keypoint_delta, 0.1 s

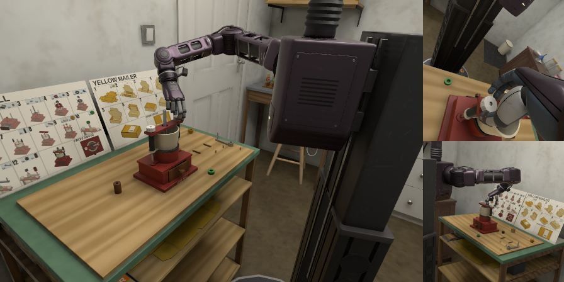R -102 304 824, 0 100 -1, 47 -1 -88, 33, tips 12 17 105, 20 62 105, 5 62 105, -8 33 56, -18 33 50. Base. Camera 523, 2 43 90, 100 -5 0

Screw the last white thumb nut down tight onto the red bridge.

R500500500499500500499500500t500500500i500500500m500500500r500500499l500500499 B500500500
